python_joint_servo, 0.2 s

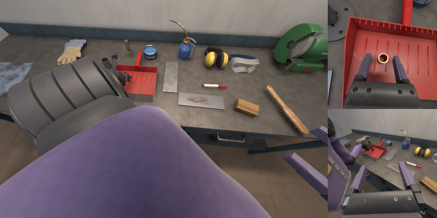R joints 9 30 14 134 -69 80 -36, 258 -80 326, 13 98 -12, 99 -13 2, 68. L joints 0 6 74 95 27 -59 148, 182 522 43, 51 52 -68, 71 -70 0, 46. Torso joints 485. Camera 65 50 508, 29 35 -89, 77 -64 0
right.servo_j([0.165, 0.521, 0.248, 2.346, -1.213, 1.389, -0.630])
right.gripper.move(0.068)
left.servo_j([-0.006, 0.113, 1.289, 1.650, 0.479, -1.024, 2.580])
left.gripper.move(0.046)
torso.move(0.485)

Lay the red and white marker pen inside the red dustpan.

left.servo_j([-0.040, 0.072, 1.304, 1.820, 0.501, -1.148, 2.612])
